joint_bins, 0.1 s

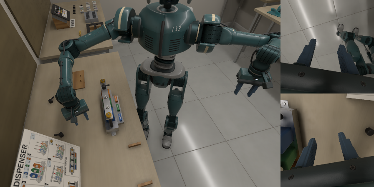R joints 68 54 -75 85 79 -88 -16, 497 -332 959, -4 1 -100, 72 -69 -3, 46. L joints 119 104 -102 132 -83 107 -150, 260 408 1110, -1 0 -100, -1 -100 0, 46. Torso joints 485. Base. Camera 876 94 1687, -64 -18 -74, -25 97 -2

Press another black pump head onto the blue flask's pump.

126 126 127 110 128 134 78 106 128 128 128 128 128 128 128 106 128 128 128 128
